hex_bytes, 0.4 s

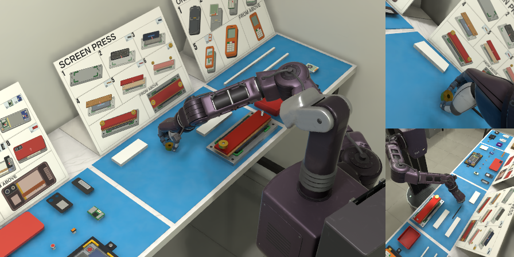R -68 1090 1161, 0 100 0, -76 0 66, 12, tips 13 22 104, 13 57 105, 6 36 56, -8 34 51, -17 33 46. Base. Camera 1105, 0 66 75, 100 0 0

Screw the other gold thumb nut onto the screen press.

7067875A9800800800FFF80080080080080080080080D80780180B7F67FD80D7FE800800800
